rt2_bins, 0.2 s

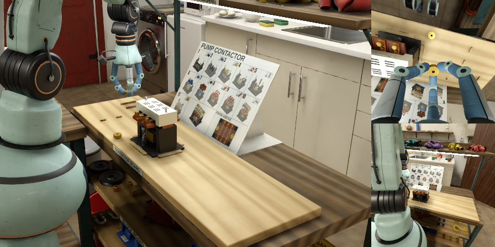R 292 152 169, 1 1 -100, 28 96 1, 20, tips 0 -17 146, 16 9 146, -16 10 146. Base. Camera -238 -1069 589, 48 79 -37, 86 -52 0

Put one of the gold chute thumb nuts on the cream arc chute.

0 133 96 144 127 129 187 246 128 128 128 128 128 128 128 128 128 128 128 128
